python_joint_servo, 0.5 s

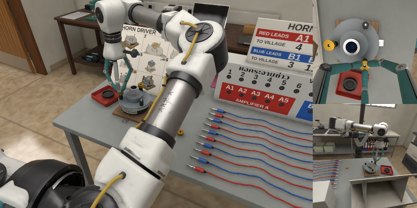R joints 135 18 -105 79 -63 90 93, 601 25 930, 1 0 -100, -81 58 -1, 13, tips 0 -12 199, 12 6 199, -11 6 199. Torso joints 149. Base. Camera 0 -333 1385, 75 25 -61, 32 -95 0
arm.servo_j([2.363, 0.316, -1.836, 1.386, -1.094, 1.571, 1.626])
arm.gripper.move(0.013)
arm.move_thumb(0.000, -0.012, 0.199)
arm.move_index(0.012, 0.006, 0.199)
arm.move_middle(-0.011, 0.006, 0.199)
torso.move(0.149)
base.move(0.000, 0.000, 0.000)

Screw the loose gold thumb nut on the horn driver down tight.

arm.servo_j([2.445, 0.291, -1.994, 1.397, -0.979, 1.473, 2.788])
arm.gripper.move(0.012)
arm.move_thumb(0.000, -0.013, 0.199)
arm.move_index(0.009, 0.008, 0.200)
arm.move_middle(-0.012, 0.006, 0.200)
torso.move(0.152)
